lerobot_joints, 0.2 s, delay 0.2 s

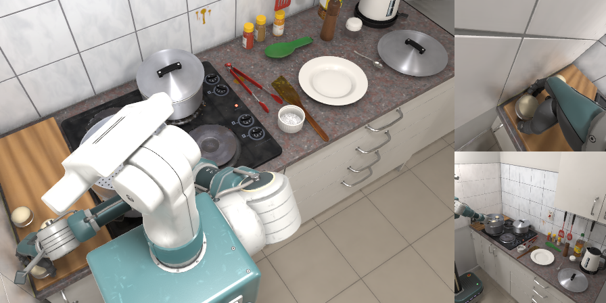R joints 52 -2 -93 88 20 -65 73, 397 283 35, -8 15 -99, 86 51 0, 66, tips 15 6 125, 24 87 125, 6 87 125, -10 40 66, -22 39 60. Torso joints 884. Base. Camera -178 56 1084, 49 -30 -82, -52 -85 -1
{"j1.pos": 51.7, "j2.pos": -2.4, "j3.pos": -92.9, "j4.pos": 88.3, "j5.pos": 20.2, "j6.pos": -64.6, "j7.pos": 72.7, "grip.pos": 69, "thumb_x.pos": 15.3, "thumb_y.pos": 5.8, "thumb_z.pos": 124.6, "index_x.pos": 23.9, "index_y.pos": 86.8, "index_z.pos": 125.5, "middle_x.pos": 6.3, "middle_y.pos": 86.7, "middle_z.pos": 125.4, "ring_x.pos": -10.0, "ring_y.pos": 39.9, "ring_z.pos": 65.7, "little_x.pos": -21.6, "little_y.pos": 39.0, "little_z.pos": 59.6, "t1.pos": 884.1, "forward.pos": 0.0, "left.pos": 0.0, "turn_left.pos": 0.0}

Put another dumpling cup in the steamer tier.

{"j1.pos": 51.7, "j2.pos": -2.4, "j3.pos": -92.8, "j4.pos": 88.3, "j5.pos": 20.2, "j6.pos": -64.6, "j7.pos": 72.7, "grip.pos": 54, "thumb_x.pos": 15.4, "thumb_y.pos": 12.5, "thumb_z.pos": 124.6, "index_x.pos": 23.9, "index_y.pos": 78.0, "index_z.pos": 125.5, "middle_x.pos": 6.2, "middle_y.pos": 77.9, "middle_z.pos": 125.4, "ring_x.pos": -10.0, "ring_y.pos": 39.9, "ring_z.pos": 65.9, "little_x.pos": -21.0, "little_y.pos": 39.1, "little_z.pos": 59.2, "t1.pos": 884.1, "forward.pos": 0.0, "left.pos": 0.0, "turn_left.pos": 0.0}
